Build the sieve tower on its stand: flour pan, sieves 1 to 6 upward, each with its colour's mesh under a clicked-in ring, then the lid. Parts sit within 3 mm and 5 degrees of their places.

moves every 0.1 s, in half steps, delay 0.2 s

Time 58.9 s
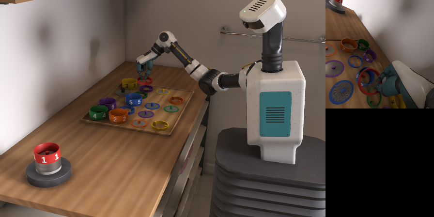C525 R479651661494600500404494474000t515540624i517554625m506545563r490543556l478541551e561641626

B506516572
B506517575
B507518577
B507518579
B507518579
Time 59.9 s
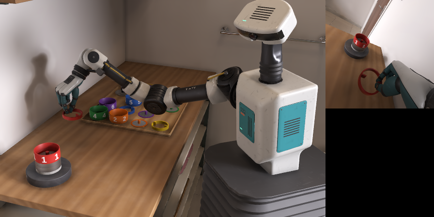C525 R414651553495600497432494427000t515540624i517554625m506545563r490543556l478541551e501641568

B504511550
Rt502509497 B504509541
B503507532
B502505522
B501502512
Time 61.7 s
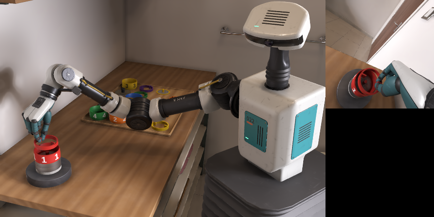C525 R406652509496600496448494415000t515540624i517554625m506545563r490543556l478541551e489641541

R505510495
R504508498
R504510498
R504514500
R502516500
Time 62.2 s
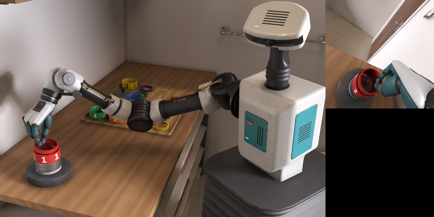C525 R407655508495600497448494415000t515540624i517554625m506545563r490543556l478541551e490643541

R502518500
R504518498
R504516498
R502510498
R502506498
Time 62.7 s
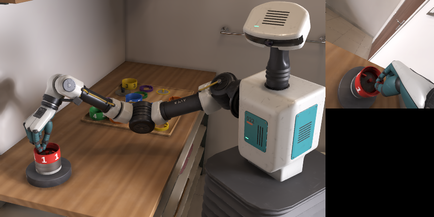C525 R407661508495600497448494415000t515540624i517554625m506545563r490543556l478541551e492645542

R504502500
R504500500
hold
hold
Rt501505498i500495498
R502496498t500501500i500499500
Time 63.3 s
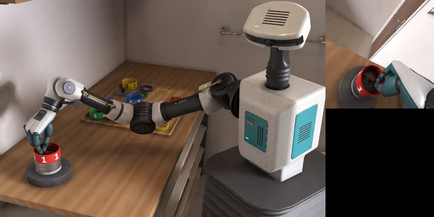C525 R407662508495600497448494415000t515539624i517554625m506545563r490543556l478541551e492646542

Rt500498500i500502500
R504496498t500496500i500504500
R508496499t500496500i500504500
R510492497
R510480497i499503500m500498503r500499502l500499503
R511470495t500495500i499506500m500499507r500498506
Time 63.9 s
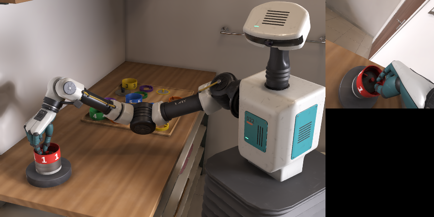C525 R407662508495600497448494415001t515535624i517558626m506545563r490543556l478541551e492646543

R521470491505508495500t500486500i499515500m500500505r500499504
R530476488507520489500m500500503r500497504l501498503
R523486491505546491500m500500502r500498504l501498503
R510494497500572496500t500496500m500500502l501499503
R504498498500584500500m500500505
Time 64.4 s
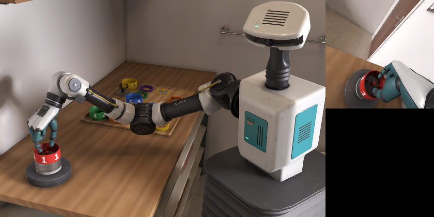C525 R412657506500600500433500425021t515522624i515573626m506543569r490540562l479539556e493648542

R502496498500586500500r500500502l500500502
R502496496500588500500
R502496498502586500500
R504498498502588500500r500501501
R504496498502582500500
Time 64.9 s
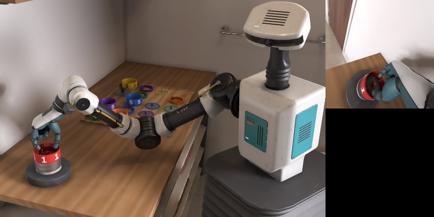C525 R412657506500600500400500496023t515520624i515574626m506543574r490539565l479539559e496657528

R502496498502562500500
R502496500502538500500
R504498500502518500500
R502496500500506500500
R502496498
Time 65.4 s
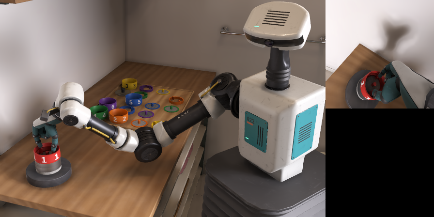C525 R412657506500600500410500543023t515520624i515574626m506543574r490540566l479539559e496657514

hold
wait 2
R502500498
R500506498502500498500
R502514498500500498500
R502520498498500498500
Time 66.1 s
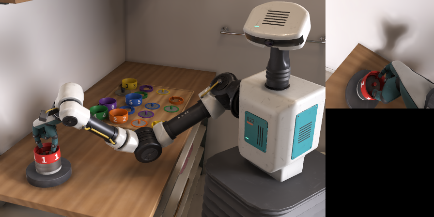C525 R412657506500600500410500544023t515520624i515574626m506543574r490540566l479539559e496657513

R502528500498500496500
R502536500499500494500
R502544498499500492500i499500500
R502546498
R502548498
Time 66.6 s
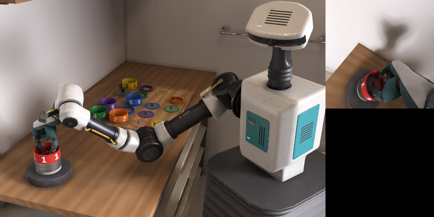C525 R412658506499600499410500544024t515519624i515573625m506543574r490540566l479539559e496657514

R504548498501500490500m500500499r500500499
Ri500500501
Rl500501499
R504546498m500500499r500500499
R504534497501500494500
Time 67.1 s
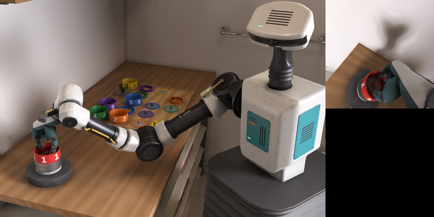C525 R412658506500600499410500545024t514519624i515572625m506543573r490540565l478539558e496657514

R504520497502500496500
R504508497i500501500
R506498497502500498500t501500500i500502500m500500501r500500501l501500501
R506490497i500503500m500500502
R506480499i500503501
R504472498t500499500r500500501
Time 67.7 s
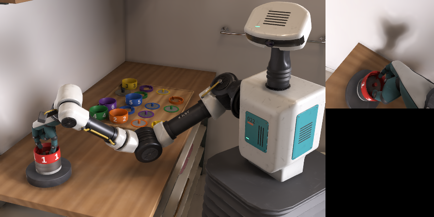C525 R412658506500600500410500545024t514519624i515573625m506543573r490540565l479539559e496657513

R504472500
R504482500
Ri500499500
hold
hold
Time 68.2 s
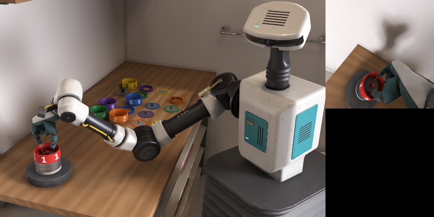C525 R412653506500600500410500545026t515518624i515576626m506543574r490540566l479539559e494655512

B500500497
B500500487
B500500472
B499500458
B499499447
B499499438
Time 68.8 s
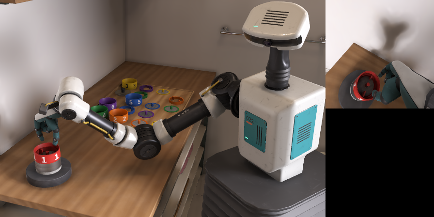C525 R413653516500600500413500550026t515518624i515575626m506543574r490540566l479539559e497655520

B499500431
B499500428
B500499428
B500499432
B499500438
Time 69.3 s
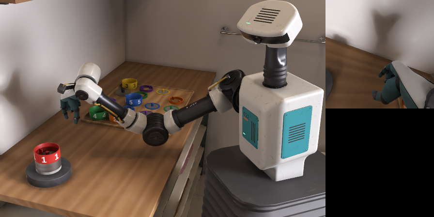C525 R426653562500600500428500570026t515518624i515575626m506543574r490540566l479539559e508655545

B499500449
B499500460
B500500473
B500500487
hold
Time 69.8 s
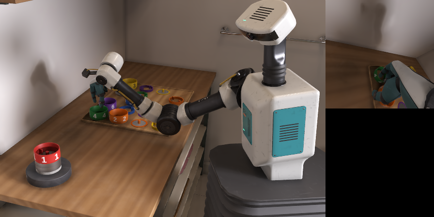C525 R444653595500600500444500583026t515518624i515575626m506543574r490540566l479539559e520655560

hold
hold
hold
hold
hold
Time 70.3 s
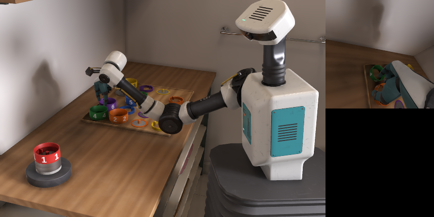C525 R445653596500600500445500583026t515518624i515575626m506543574r490540566l479539559e520655561

R518492514500498500500t500491500i500509499
R537488531500496500500t500479500i500521499
R551492545500494500500t500473500i500527499
R555504547500494500500
R549524544500494500500
R540540535500494500500
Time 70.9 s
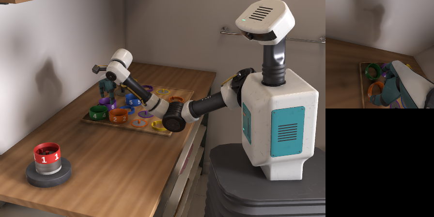C525 R453653604500600500442500581061t515495624i515600625m506543574r490540566l479539559e529657573

R527544523500494500500
R519542512500494502500
R510534503
R504522500500500500500
R500510498
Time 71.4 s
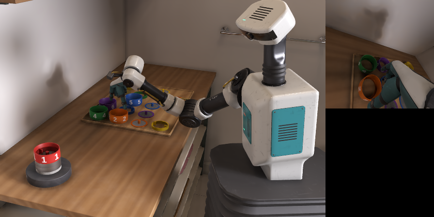C525 R461663611500600500438500578068t515490624i515604624m506543574r490540566l479539559e543660585

R500504498
R502500498
hold
hold
R502512500
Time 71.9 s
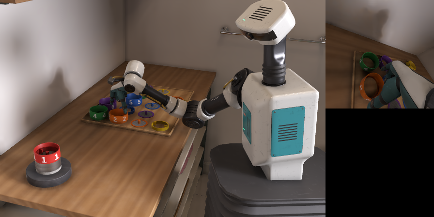C525 R461667611500600500438500578068t515490624i515604624m506543574r490540566l479539559e545661585

R504528500
R504534498
R502530498t500508501i500495501
R502522498
R502512498i500494501
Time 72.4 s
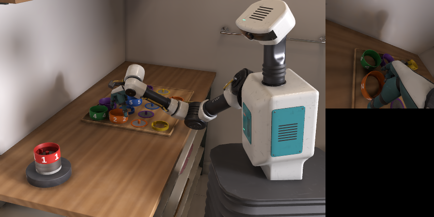C525 R461672611500600500438500578068t515490624i515604624m506543574r490540566l479539559e548663585

Rt500504500i500495500
Rt500504500i500495500
R500496498i500496500
Rt500504501
Rt500513501i500488501m500500498r500500498l500500499
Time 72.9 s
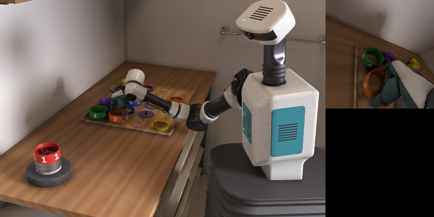C525 R462676611500600500438500578054t515499624i515595625m506543574r490540566l479539559e549664585

Rt501522500i501479501m500500497r500500497l500500497
Rt501524500i501476501m500500497
R502494498t501524499i501475500m500500497r500500497
R502486498m500500497r500500497l501501498
R502474498m500500497l501501498
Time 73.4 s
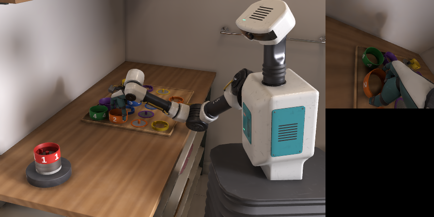C525 R461676611500600500438500578052t515501625i515593626m506543571r490540563l479540556e549664584

R502456498m500500497r500500497l500501498
R502444498
R502440498m500500497r500500497l500500498
R502446498
R502466498m500500497r499501498l500501498
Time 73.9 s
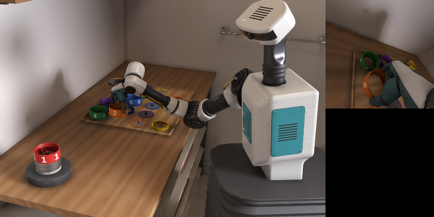C525 R461666611500600500438500578052t515501625i515593626m506543567r491540559l479541553e545661586

hold
hold
Rt500525499m500501499r500501499l500500499
R501494494500498500500
R494484479500492500500
R485476458502484500500i502476500m500501499r500502499
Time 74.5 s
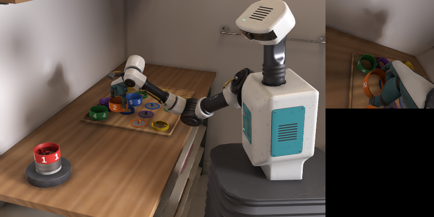C525 R461662611500600500438500578052t515501625i515593626m506544563r490541557l478542551e543659586

R472474430502474500500
R461476411500468500500
R458478402500466500500
R458480400500466500500
R460480402500466500500
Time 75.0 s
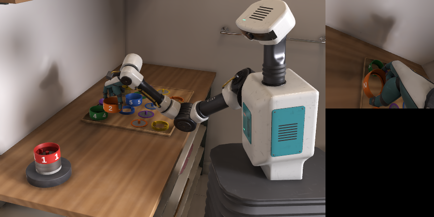C525 R454657595500600500422500563053t514501625i515593626m506545562r490543556l478542551e531662570

R460480402500466502500
R460480402500466502500
R460480402500466500500
R458480400500464500500
R458482402500466502500
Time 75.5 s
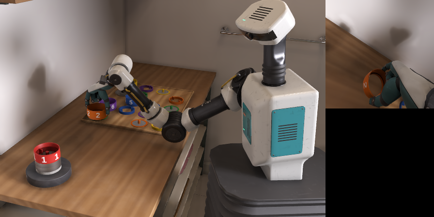C525 R442652569500600501406500535053t514501625i515593626m506545562r490543556l478542551e519659548

R458482400500466502500
R460482402500466500500
R460480400500466500500
R460482402500466502500
R458482402500466502500
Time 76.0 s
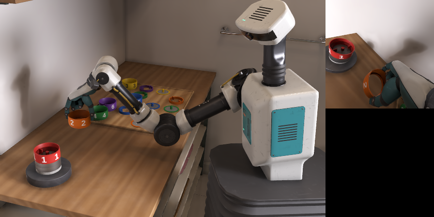C525 R429649543500600501400500503053t514501625i515593626m506545562r490543556l478542551e512650531

R458484400500466502500
R460486400500466502500t502524500
R461490405500466502500
R469494422498472502500
R479498445498482502500
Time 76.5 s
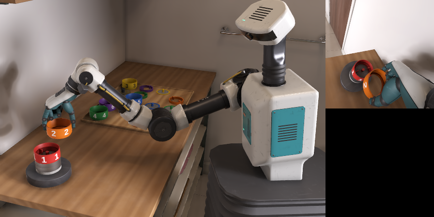C525 R417645516499600501404500471053t515501625i515593626m506545562r490543556l478542551e507636519

R488504468500492500500
R494506481
R499506492
R502502498500500502500
hold
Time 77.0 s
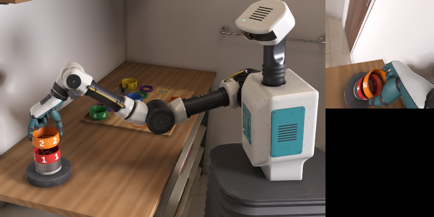C525 R412647505500600501408500460053t515501625i515593626m506545562r490543556l478542551e506631516

R502498498
R502498498
hold
hold
R504508500
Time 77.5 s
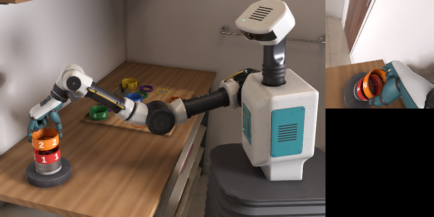C525 R412647505499600500408499460053t515501625i515593626m506545562r490543556l478542551e506632516

R504520500
R504520498498500500500
R504512498
R502506498
R502506498
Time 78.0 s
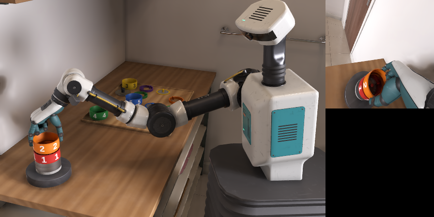C525 R412652506499600499408499460053t515501625i515593626m506545562r490543556l478542551e507635516

R502504498
R502502498
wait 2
Rt501512501i500488501
R504496498t500499500i500499500
R504494498t500498500i500502500
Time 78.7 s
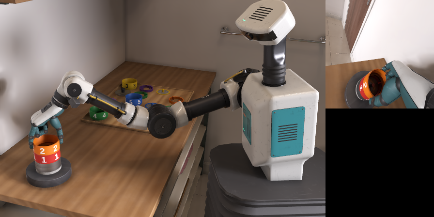C525 R412653505499600500408499460053t515501625i515593626m506545562r490543556l478542551e507635516

R502490498t500497500i500504500
R502482498t500491499i500510499m500499503r500499502l500499501
R502472498t500489498i500511498m500499506r500496504l501497503
R502460498t500492498i500507498r500499505l501498505
R508452503502498500500t500501500i500499500m500500506r500499503
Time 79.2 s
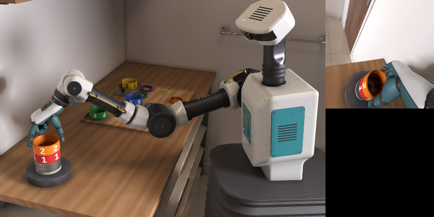C525 R412650506499600499408499460068t515491624i515603625m506544565r490542558l478540552e507634516

R525454529502488500500t500503501i500497501m500500506r500501505
R545462558500478500500l500501503
R559482580498472500500m500500503
R566502589500470498500t500508501i500492501m500500502r500499503l500500503
R567514591500470498500t500513500i500487500
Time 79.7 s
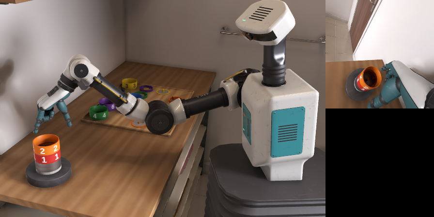C525 R420641516498600500415498448067t515491624i515602625m506544573r490541564l478540558e506636524

R570516589500470498500t500512500i500488500
R570518589500470498500t500510500i500490500
R568518589500470498500t500512500i500488500
R567520591500470498500t500513500i500488500
R567520591500472498500t500510500i500489500
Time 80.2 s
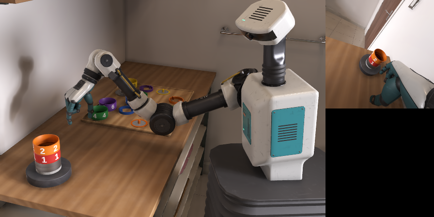C525 R438646541499600500432499427041t515508625i515584626m506544574r490540566l478539559e512648549

R567520591498472500500t500509500i500488500
R569520591498470500500t500508500i500489500
R570520589500470498500t500509500i500494500
R568520589500470498500t500501499i500497499
R566520589500472498500t501509498i501489497m500500498r500500498l501500499
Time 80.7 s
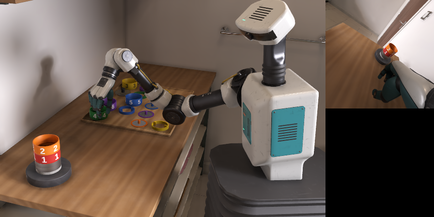C525 R456652565499600500454500411017t515523625i515567626m506544574r490540566l478539559e528650580

R567520591500472498500t500503499i500496499m500499500r500500499l501500500
R568520589500472500500t501511498i501491498m500500498r500500498l500500499
R566522587500472500500t501516496i502487496m500500497r500500497l500500497
R564524586500472498500t500500501i500501501m500500501r500500501l500500501
R562526582500472498500t499493502i498510503m500500502
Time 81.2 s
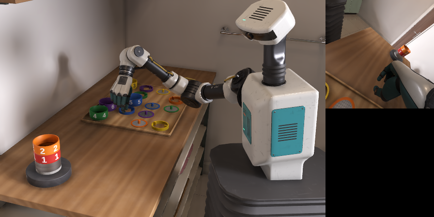C525 R474659589499600500480500402000t516535622i517555623m506544572r490540564l479539558e548641602

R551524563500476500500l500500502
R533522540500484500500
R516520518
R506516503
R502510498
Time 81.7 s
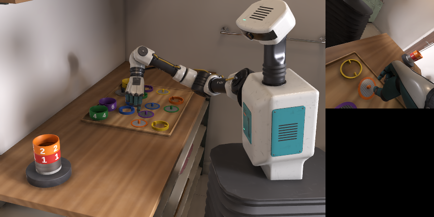C525 R485666604500600500497500400011t515529624i515565626m506544574r490540566l479539559e556636608

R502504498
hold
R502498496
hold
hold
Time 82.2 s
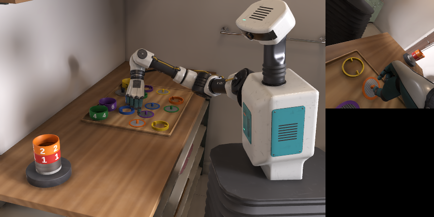C525 R485668604500600500497500400011t515528624i515565626m506544574r490540566l479539559e556637607

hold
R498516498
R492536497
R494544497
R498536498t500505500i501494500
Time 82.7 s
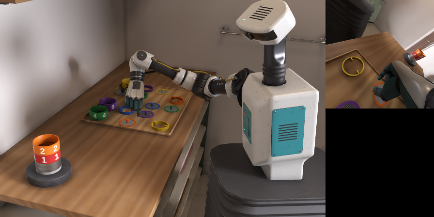C525 R484673604500600500497500400011t515528624i515565626m506544574r490540566l479539559e555639606

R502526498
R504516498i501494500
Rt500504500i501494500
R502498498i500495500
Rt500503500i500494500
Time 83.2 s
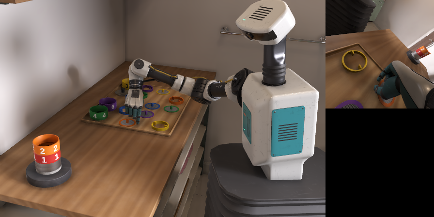C525 R484680604500600500497500400003t515533624i516559626m506544574r490540566l479539559e555642604

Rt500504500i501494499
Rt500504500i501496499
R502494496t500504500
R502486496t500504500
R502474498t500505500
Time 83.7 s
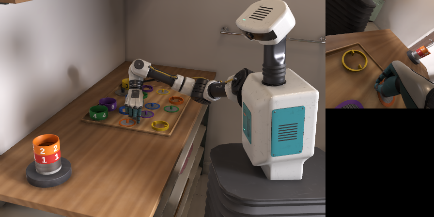C525 R484680604500600500497500400000t515538624i517551625m506544574r490540566l479539559e555643604

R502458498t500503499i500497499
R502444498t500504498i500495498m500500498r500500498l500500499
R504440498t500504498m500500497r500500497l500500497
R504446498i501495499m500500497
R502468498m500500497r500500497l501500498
